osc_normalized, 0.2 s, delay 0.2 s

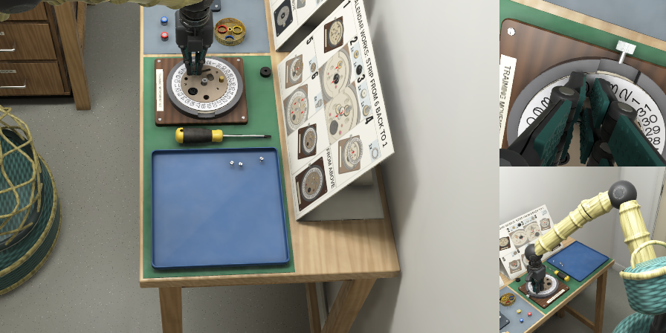R 694 -211 55, 0 1 -100, 99 -15 0, 8. Camera 476 -1299 1396, 18 50 -85, 97 -23 7

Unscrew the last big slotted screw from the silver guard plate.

[-0.040, -0.022, 0.000, 0.005, 0.004, 0.640, 1.00]
